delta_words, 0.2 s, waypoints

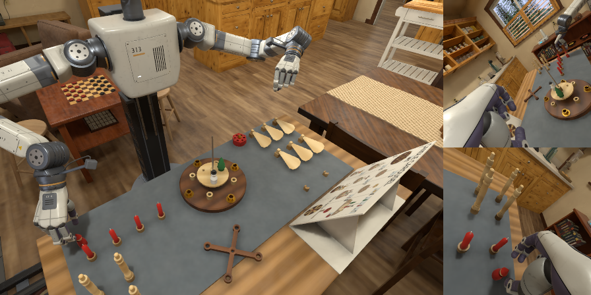R -411 650 357, 0 100 0, 14 0 -99, 35, tips 15 21 125, 24 72 125, 6 72 125, -10 40 66, -22 39 60. L 206 456 796, -17 91 -37, 37 41 83, 18, tips 17 -24 107, 17 -70 108, 7 -44 74, -10 -40 66, -21 -39 59. Base. Camera 746, 1 68 74, 100 -2 0

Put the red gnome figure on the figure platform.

R down 14 away 1 tipaway 0 close 1t500499500i500500500m500500500r500500500l500501500 L right 0 open 1t500500500i499500499m500500499r500500500l500500500
